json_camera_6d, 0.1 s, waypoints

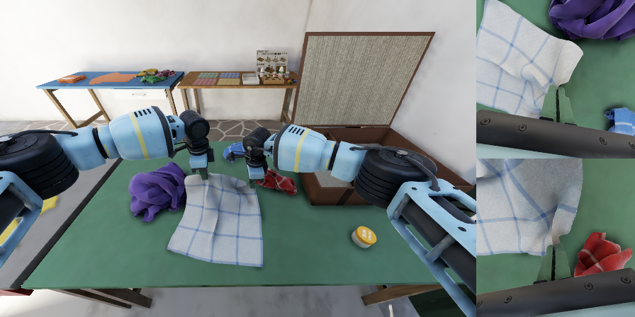R 56 102 626, -1 75 66, -8 -66 75, 2. L -124 63 584, 0 75 66, -10 -65 75, 2. Base. Head 0 41. Camera 1377, 0 -75 -66
{"right": {"position": [0.056, 0.102, 0.626], "rotation": [-0.997, 0.041, -0.066, -0.077, -0.661, 0.747], "gripper": 0.002}, "left": {"position": [-0.124, 0.063, 0.584], "rotation": [-0.995, 0.071, -0.074, -0.103, -0.654, 0.750], "gripper": 0.002}, "base": [0.000, 0.000, 0.000], "head": [-0.001, 0.722]}

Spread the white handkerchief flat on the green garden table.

{"right": {"position": [0.071, 0.082, 0.606], "rotation": [-0.996, 0.053, -0.075, -0.092, -0.654, 0.751], "gripper": 0.000}, "left": {"position": [-0.120, 0.059, 0.578], "rotation": [-0.994, 0.071, -0.078, -0.105, -0.652, 0.751], "gripper": 0.001}, "base": [-0.001, 0.000, 0.000], "head": [-0.001, 0.739]}
